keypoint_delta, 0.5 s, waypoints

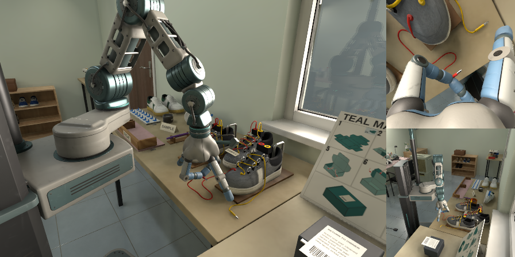R 29 394 586, 5 100 4, -79 7 -61, 0, tips 0 -8 127, 118 0 144, 0 9 127, -118 0 144. Base. Camera 456, 0 35 94, 100 0 0

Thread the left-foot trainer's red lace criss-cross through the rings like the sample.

R582470524534485543538495541t500505495i488500508m500492493r507500505 B500500500
